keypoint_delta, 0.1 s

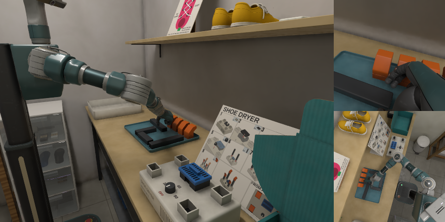R -28 435 1151, -21 88 43, 89 0 45, 48, tips 15 15 124, 24 79 126, 6 78 125, -10 40 66, -22 39 60. Base. Camera 497, 0 30 96, 100 1 0

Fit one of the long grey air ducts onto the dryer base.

R501516500496499499504499503t500499501i500500500m500500500r500500500l500500500 B500500500
